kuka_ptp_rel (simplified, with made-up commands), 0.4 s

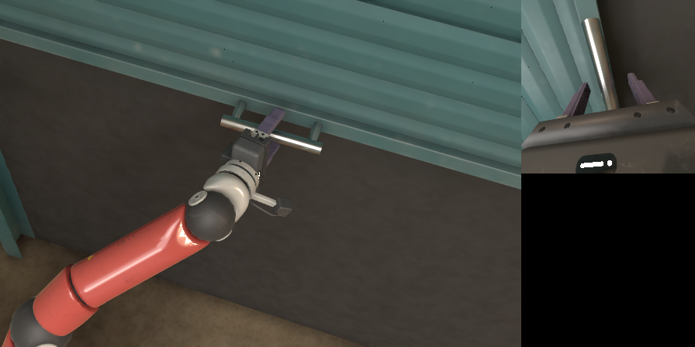R joints -11 19 -23 45 -117 -54 41, 684 116 1019, 81 57 -14, -10 -10 -99, 69. Torso joints 76. Camera 262 -526 1965, 31 49 -81, 89 -45 6

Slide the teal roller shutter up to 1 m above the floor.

PTP_REL {A1 1.67, A2 -10.41, A3 -0.61, A4 12.14, A5 0.89, A6 -2.87, A7 -5.28}
GRIP(109.7)
